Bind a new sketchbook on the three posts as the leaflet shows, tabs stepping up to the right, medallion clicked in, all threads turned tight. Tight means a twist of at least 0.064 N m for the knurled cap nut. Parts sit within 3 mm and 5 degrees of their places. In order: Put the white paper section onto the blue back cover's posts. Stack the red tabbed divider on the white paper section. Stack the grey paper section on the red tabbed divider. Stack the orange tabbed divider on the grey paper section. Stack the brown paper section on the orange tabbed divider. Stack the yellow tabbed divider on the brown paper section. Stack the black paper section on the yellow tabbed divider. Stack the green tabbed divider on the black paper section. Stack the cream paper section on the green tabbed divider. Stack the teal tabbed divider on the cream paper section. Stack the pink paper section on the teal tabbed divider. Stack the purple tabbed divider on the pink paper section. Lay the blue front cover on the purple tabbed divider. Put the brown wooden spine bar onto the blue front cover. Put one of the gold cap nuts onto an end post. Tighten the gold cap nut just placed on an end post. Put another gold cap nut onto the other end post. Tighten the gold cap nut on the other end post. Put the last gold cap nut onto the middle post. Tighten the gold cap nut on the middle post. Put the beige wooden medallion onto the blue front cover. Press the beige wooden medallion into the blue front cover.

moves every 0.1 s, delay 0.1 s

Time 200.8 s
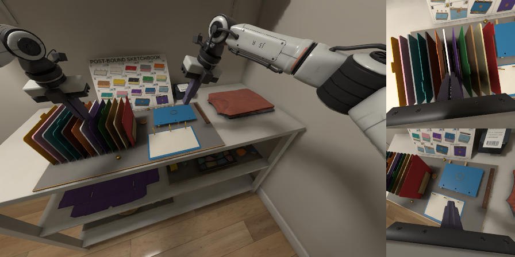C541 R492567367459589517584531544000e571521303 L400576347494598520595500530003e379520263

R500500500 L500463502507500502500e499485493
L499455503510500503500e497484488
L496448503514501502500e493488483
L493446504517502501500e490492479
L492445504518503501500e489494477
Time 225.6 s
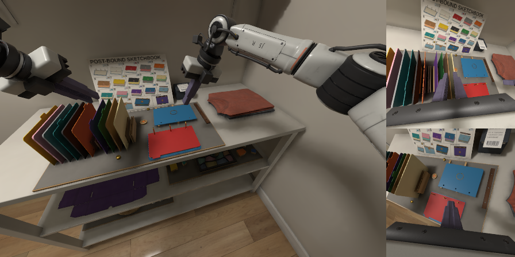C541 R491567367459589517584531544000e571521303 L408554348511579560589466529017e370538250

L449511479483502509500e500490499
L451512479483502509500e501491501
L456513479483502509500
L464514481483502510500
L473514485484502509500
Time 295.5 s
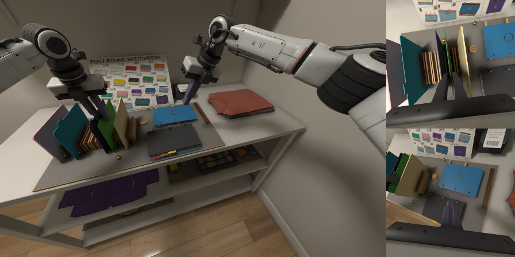C541 R492567367459589517584531544000e571521303 L413577350494598520595500530016e385535273

L500500500500500500484
L500500500
hold
hold
hold
hold
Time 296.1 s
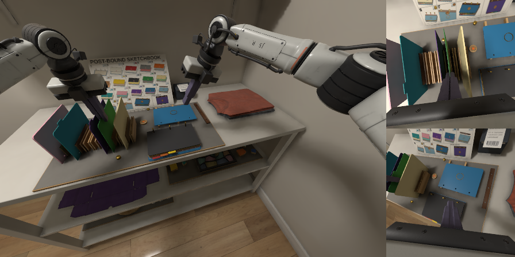C541 R492567367459589517584531544000e571521303 L413577350494598520595500530001e385535273

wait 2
L500489500501500500500
L500477501503500501500
L500464502507500502500
L499455502510499502500
L495449502514499500500
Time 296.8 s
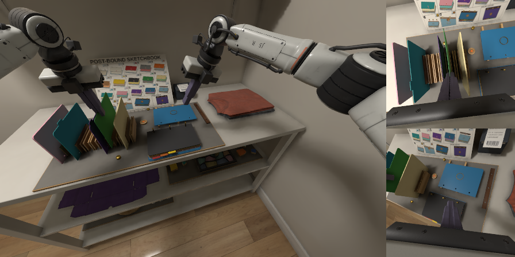C541 R492567367459589517584531544000e571521303 L413565351491596527595500530001e385530272

L491449502517499498500e485487481
L488450501519499497500
L488452501519499496500
L490456502518499495500
L491461504518499495500
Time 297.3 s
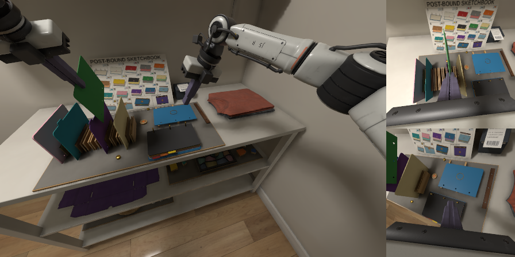C541 R491567367459589517584531544000e571521303 L407538352495582556594486530001e377526262

L496469506518498495500
L502478509518498494500
L510489513517499493500
L516499515517498492500
L523509515517498492500e492515487
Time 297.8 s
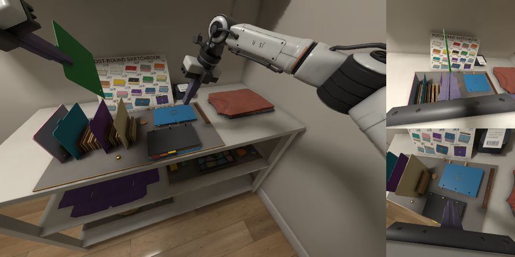C541 R492567367459589517584531544000e571521303 L409526357500560580591466525001e372532254

L528517515517498492500
L532526513516498491500
L535532511516498489500
L537533508515498487500
L538533504513499486500
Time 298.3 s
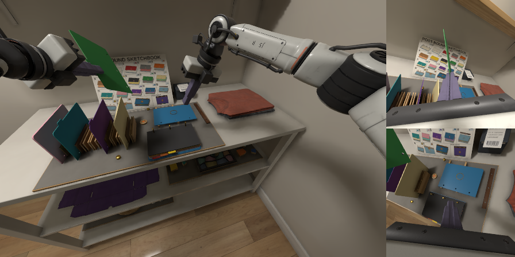C541 R492567367459589517584531544000e571521303 L425538364504532595582444515001e371544252

L538533501511498486500
L538532498510497485500
L538531495510495484500
L538530492510494485500e530546517
L538529490510492486500e537547517
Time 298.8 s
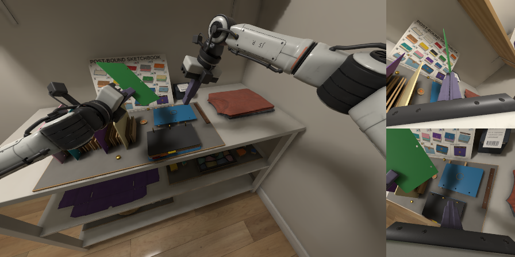C541 R492567367459589517584531544000e571521303 L447556363504511599562422506001e382567260

L539527488509491486500e545549516
L539526486508489486500e553548514
L539524483506488486500e559543511
L539522481504488487500e562536508
L537521481503487487500e563530504
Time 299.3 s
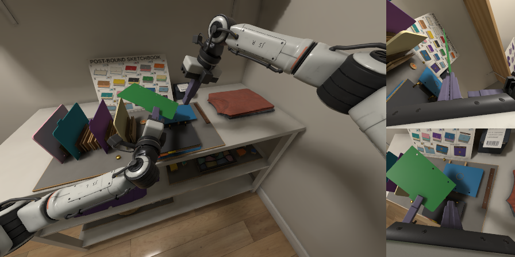C541 R492567367459589517584531544000e571521303 L468571355486498599538408503001e411591267

L533519481501487487500e564526498
L530517481500487487500e565525487
L526515482498487486500e564523479
L521515484497488486500e561517475
L515515488497488487500e552510477
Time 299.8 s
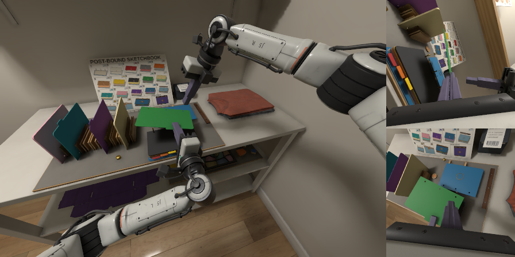C541 R491567367459589517584531544000e571521303 L485581345461505592511401510001e446603259

L511514491498489488500e540502485
L506513495499494493500
L502513498
L500510500
L500505501500500500500
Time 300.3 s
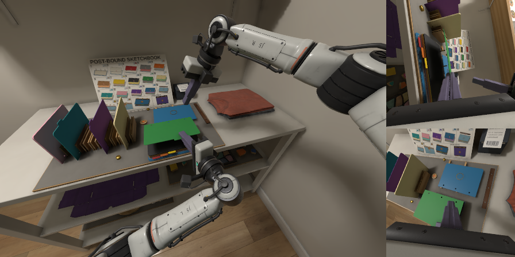C541 R492567367459589517584531544000e571521303 L488588341451513586496401513001e456605254

L500503500
hold
hold
hold
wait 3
L501502501
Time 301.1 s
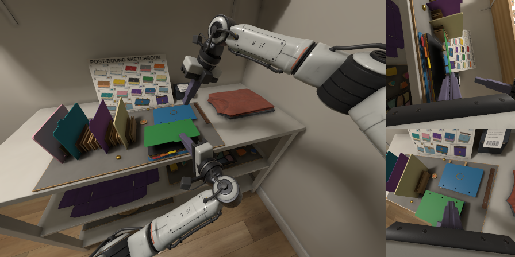C541 R492567367459589517584531544000e571521303 L488589341451513586496401513001e456605254

L501503501
L501503500499501500500
L500503500
L500502500
L500502499
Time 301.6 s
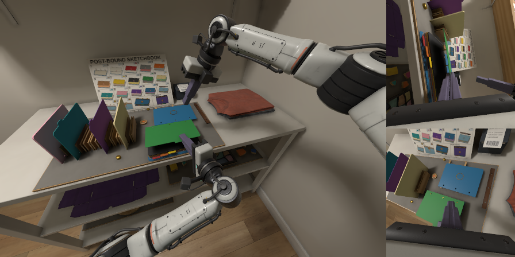C541 R492567367459589517584531544000e571521303 L489591342452514587496401514001e456605254

hold
L500501499
L500501500
L500502501
L500504501
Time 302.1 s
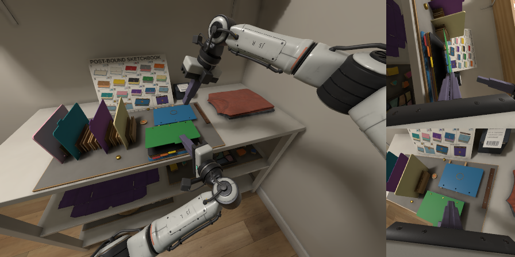C541 R492567367459589517584531544000e571521303 L489592341452514587496401514001e456605253

L500505500
L500503500
hold
hold
L500505500
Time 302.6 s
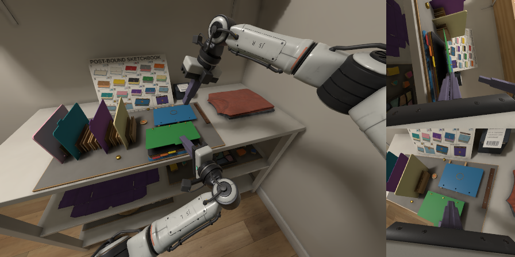C541 R492567367459589517584531544000e571521303 L489593342452514587496401514001e456606253

L500509500500500500515
hold
L500502500
hold
hold
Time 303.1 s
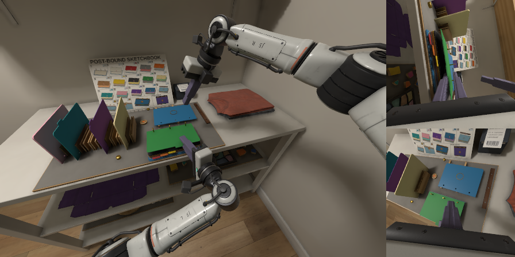C541 R492567367459589517584531544000e571521303 L489596342452514587496401514016e456606252

hold
L503499494
L507499488e500498503
L509499483e500497506
L509499481e502499502
L508499481e502499502
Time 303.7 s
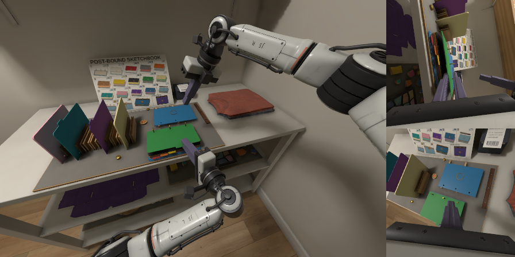C541 R492567367459589517584531544000e571521303 L492595336452514587496401514016e456606253

L506497483e501497505
L501492488e500499501
L496488493500501500500e498502496
L495488498501507503500e487508490
L495489503502513506500e475513483
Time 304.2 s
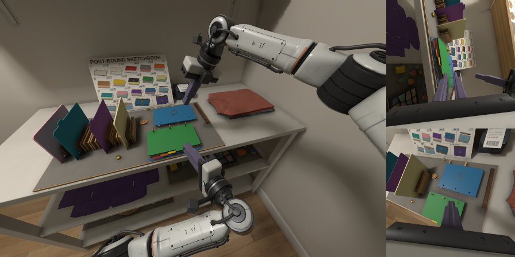C541 R491567367459589517584531544000e571521303 L493591329454514588497401514016e453607252

L494489507502516507500e469513480
L494491510502517508500e463508487
L493493513501517508500
L492495517501517508500
L491495520500517508500
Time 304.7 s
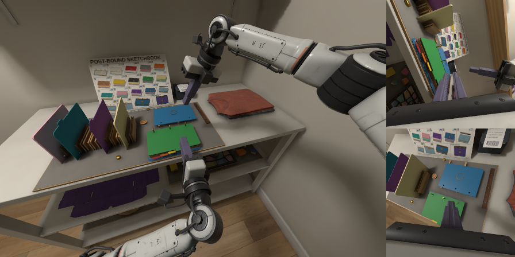C541 R492567367459589517584531544000e571521303 L489587334482507598515402510016e433609247

L490496522498517508500
L490496524497517509500e451480514
L490495525496517509500e453474517
L490494526495516509500e457470518
L490494525494515509500e461466518
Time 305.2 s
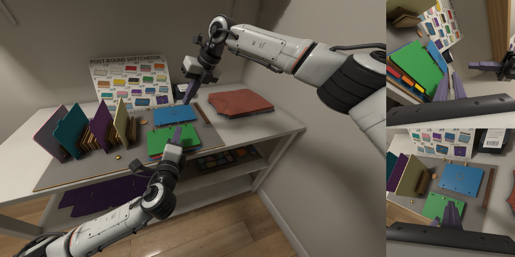C541 R492567367459589517584531544000e571521303 L484584347512512599533406507016e407598255

L490496524492514510500
L489497524491514510500
L488497523490513511500
L487496521489511512500
L486494517489509512500
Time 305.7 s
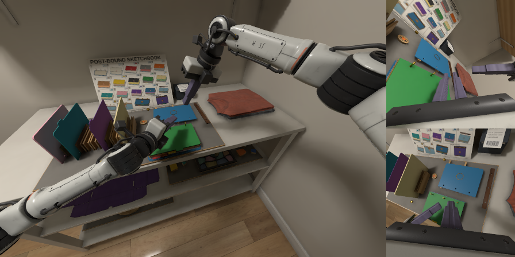C541 R492568367459589517584531544000e571521303 L478582360532531590553416510016e392576265

L484493514488508512500
L481491510487507512500
L478488505486506513500
L475486499486506513500e493460509
L471485495486505512500
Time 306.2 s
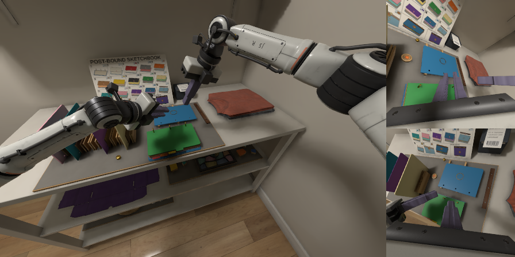C541 R492568367459589517584531544000e571521303 L467576366532557575573434519016e387555272

L467484492486504512500
L465484488485503512500
L464485486485503513500
L463485484485503513500
L464487483486502512500
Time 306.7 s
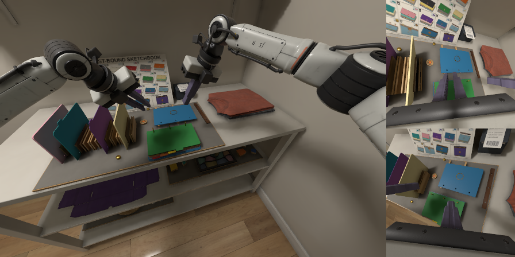C541 R491567367459589517584531544000e571521303 L448567360521581554587459527016e386540274

L465489483486502512500e503474502
L468492484485502513500e507473505
L471494485485502513500
L475498487485502513500
L480501489487502512500
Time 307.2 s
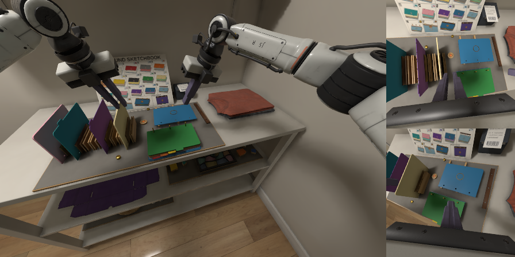C541 R491567367459589517584531544000e571521303 L431562351502596530595488530016e390529277

L489501494492501508500e509488505
Le503494501
hold
hold
hold
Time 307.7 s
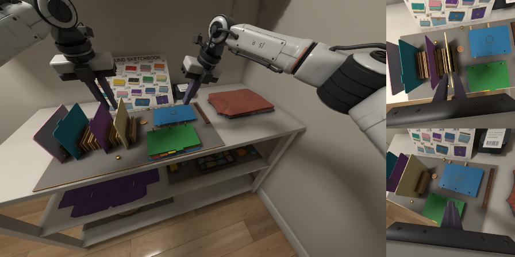C541 R491567367459589517584531544000e571521303 L426562349494598520596500530016e392526278

hold
L497516508
L495531515
L496535513
L498529508
L498516503
